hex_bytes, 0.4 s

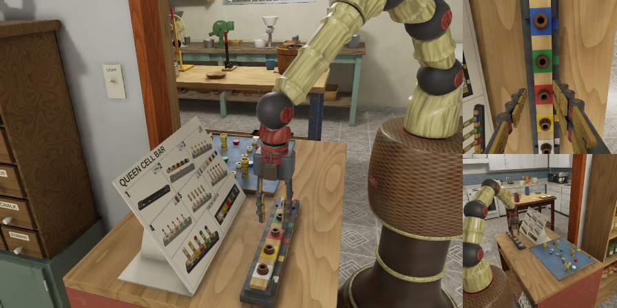R 87 515 741, 0 100 0, 95 0 -32, 46. Base. Camera 595, -2 42 91, 100 4 0

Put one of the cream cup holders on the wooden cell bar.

AE865E6E98057EFAD7BF4800800800
